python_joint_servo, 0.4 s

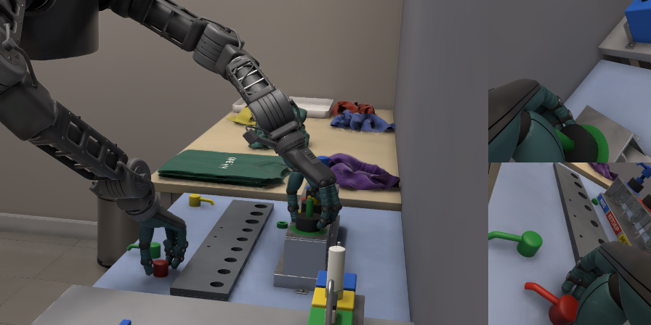R joints 45 66 -101 115 31 -19 17, 318 -191 22, 0 0 -100, 50 87 0, 43, tips 15 18 124, 24 76 125, 6 76 126, -10 40 66. L joints 64 -1 -91 59 37 -51 55, 599 -133 125, 0 0 -100, -92 38 0, 42, tips 16 -17 124, 23 -74 125, 6 -74 125, -10 -42 56. Torso joints 461. Base. Camera 712 -1510 559, -17 96 -23, 98 19 4
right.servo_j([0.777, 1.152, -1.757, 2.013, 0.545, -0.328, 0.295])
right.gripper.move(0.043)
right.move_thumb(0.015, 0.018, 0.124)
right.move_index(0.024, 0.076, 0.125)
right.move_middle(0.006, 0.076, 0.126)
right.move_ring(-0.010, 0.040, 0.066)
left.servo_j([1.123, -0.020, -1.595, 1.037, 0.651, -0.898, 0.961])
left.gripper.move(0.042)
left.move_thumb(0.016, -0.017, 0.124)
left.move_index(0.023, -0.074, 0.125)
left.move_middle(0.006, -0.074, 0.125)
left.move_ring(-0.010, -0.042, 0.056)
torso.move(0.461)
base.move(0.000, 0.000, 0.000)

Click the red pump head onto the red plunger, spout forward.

right.servo_j([0.774, 1.151, -1.756, 2.011, 0.542, -0.327, 0.297])
right.move_thumb(0.015, 0.017, 0.124)
right.move_ring(-0.010, 0.041, 0.066)
left.servo_j([1.157, 0.014, -1.609, 0.944, 1.206, -0.656, 0.065])
left.gripper.move(0.028)
left.move_thumb(0.020, -0.061, 0.108)
left.move_index(0.021, -0.049, 0.118)
left.move_middle(0.005, -0.051, 0.116)
torso.move(0.462)
